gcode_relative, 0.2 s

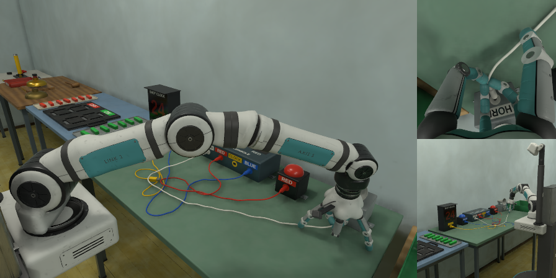R 648 -472 24, 19 9 -98, 93 31 21, 2, tips 0 -8 132, 90 -29 145, 8 7 133, -8 4 133, -90 -29 145. Base. Camera -67 -647 582, 65 64 -41, 70 -71 2

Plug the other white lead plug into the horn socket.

G91 G1 X1.6 Y-1.6 Z0.4 A0.0 B0.0 C0.0 S0.1
